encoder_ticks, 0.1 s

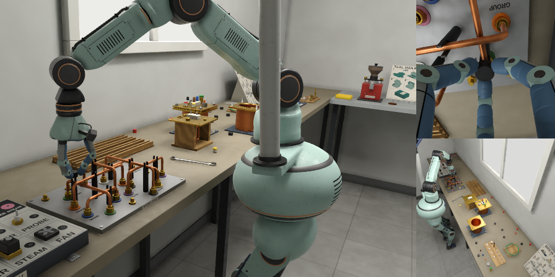R joints -53 44 79 -6 53 7, 349 479 945, 0 0 -100, 64 77 0, 17, tips 0 -18 146, 14 8 146, -15 7 146. Torso joints 304. Base. Camera -363 1100 1306, 45 -85 -28, -88 -48 5
1441,2554,2948,1979,2654,2124,17,0,-18,146,14,8,146,-15,7,146,304,0,0,2048

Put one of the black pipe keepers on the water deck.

1441,2558,2950,1977,2646,2126,3,0,-14,144,7,4,143,-8,5,143,303,0,0,2048
